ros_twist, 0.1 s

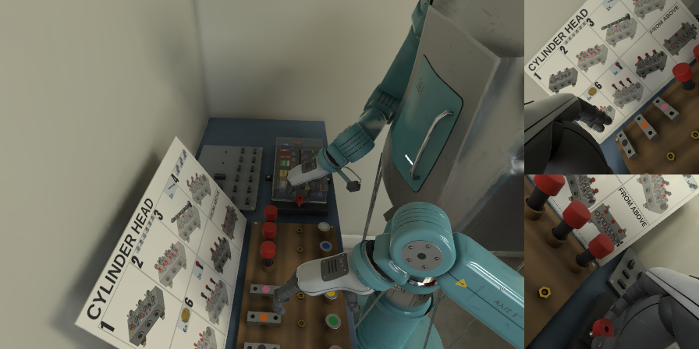R 323 -77 48, 0 -17 -99, 100 0 0, 9, tips 15 30 124, 16 64 125, 7 45 63. L 306 274 147, -3 0 -100, -100 0 3, 96, tips 15 12 123, 21 -106 124, 4 -106 125. Base. Camera 374 547 647, 6 -76 -64, -100 -8 0

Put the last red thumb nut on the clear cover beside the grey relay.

right_twist: {linear: {x: 0.000, y: 0.000, z: -0.017}, angular: {x: 0.00, y: 0.00, z: 0.00}}
right_gripper: {position: 0.000}
right_thumb: {thumb_x: 0.000, thumb_y: 0.000, thumb_z: 0.000}
right_index: {index_x: 0.000, index_y: 0.000, index_z: 0.000}
right_middle: {middle_x: 0.000, middle_y: 0.000, middle_z: 0.000}
left_twist: {linear: {x: 0.000, y: 0.000, z: 0.000}, angular: {x: 0.00, y: 0.00, z: 0.00}}
left_gripper: {position: 0.096}
left_thumb: {thumb_x: 0.000, thumb_y: 0.000, thumb_z: 0.000}
left_index: {index_x: 0.000, index_y: 0.000, index_z: 0.000}
left_middle: {middle_x: 0.000, middle_y: 0.000, middle_z: 0.000}
cmd_vel: {linear: {x: 0.000, y: 0.000}, angular: {z: 0.00}}
